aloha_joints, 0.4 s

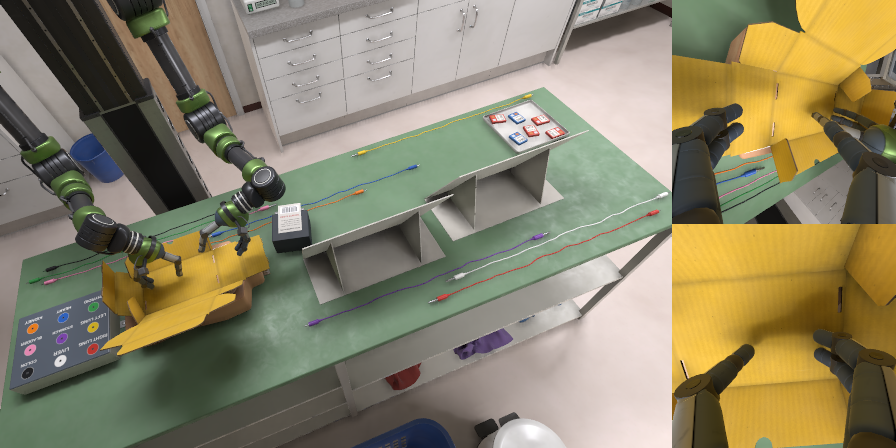R joints -18 11 90 33 -79 107, 554 -20 120, 16 -4 -99, -6 -100 3, 65, tips 0 -42 145, 12 40 146, -12 41 147. L joints 16 15 79 78 -100 82, 580 168 178, 17 -59 -79, -3 -80 59, 90, tips 0 54 146, 12 -53 147, -12 -53 147. Torso joints 787. Base. Camera 1288 302 1078, -57 17 -81, 41 91 -9
[0.285, 0.269, 1.372, 1.355, -1.753, 1.436, 0.71, 0.000, 0.054, 0.146, 0.012, -0.053, 0.147, -0.012, -0.053, 0.147, -0.310, 0.191, 1.564, 0.578, -1.373, 1.868, 0.52, 0.000, -0.042, 0.145, 0.012, 0.040, 0.146, -0.012, 0.041, 0.147, 0.787, 0.000, 0.000, 0.000]

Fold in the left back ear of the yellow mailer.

[0.276, 0.414, 0.997, 1.401, -1.635, 0.897, 0.71, 0.000, 0.053, 0.146, 0.012, -0.053, 0.147, -0.012, -0.053, 0.146, -0.317, 0.176, 1.505, 0.598, -1.339, 1.864, 0.58, 0.000, -0.045, 0.145, 0.012, 0.045, 0.146, -0.012, 0.045, 0.146, 0.787, 0.000, 0.000, 0.000]
